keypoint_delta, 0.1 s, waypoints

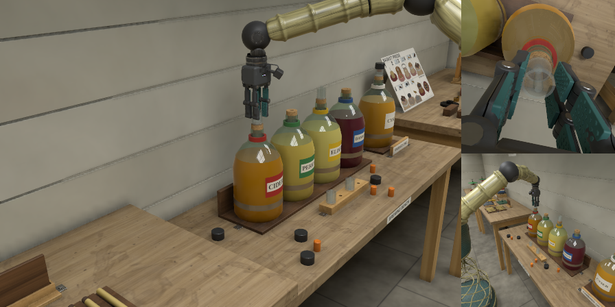R 69 403 1396, -1 100 0, -67 0 -75, 30. Base. Camera 770, -1 36 93, 100 3 0

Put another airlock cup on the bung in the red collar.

R500501501509500509490500488 B500500500
